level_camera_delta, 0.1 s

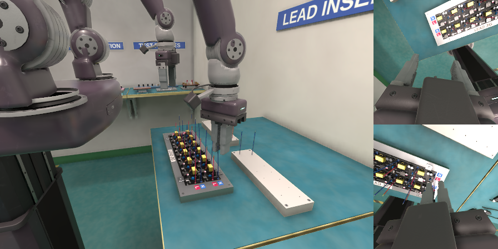R 81 209 396, 0 100 0, 71 0 -70, 12. L -75 96 716, 0 100 1, -32 1 -95, 70. Base. Camera 326, -1 35 94, 100 2 0

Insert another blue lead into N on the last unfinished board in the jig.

R500499500500500500501 L500500500 B500500500
